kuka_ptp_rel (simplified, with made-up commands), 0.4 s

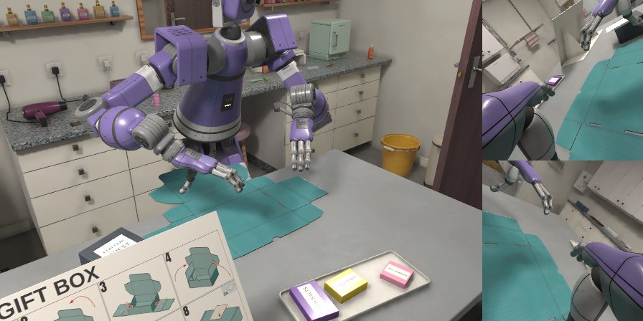R joints 13 66 11 112 92 -54 -32, 445 -320 946, 15 14 -98, 73 65 21, 96, tips 15 -36 106, 21 130 107, 4 130 108, -13 131 105. L joints 54 19 -42 122 28 -79 15, 460 -38 946, 16 -14 -98, -72 66 -21, 96, tips 15 36 106, 21 -130 107, 4 -131 108, -13 -131 104. Torso joints 447. Base. Camera 1214 -751 1467, -74 51 -44, 58 82 -3

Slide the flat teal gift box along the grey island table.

R: PTP_REL {A1 0.28, A2 -1.06, A3 -1.66, A4 -1.01, A5 -0.71, A6 0.88, A7 -1.36}
L: PTP_REL {A1 -1.39, A2 0.36, A3 -0.49, A4 -1.08, A5 -0.87, A6 2.26, A7 -0.62}
SET_base({forward 0.4, left 0.2, turn_left 0.01})
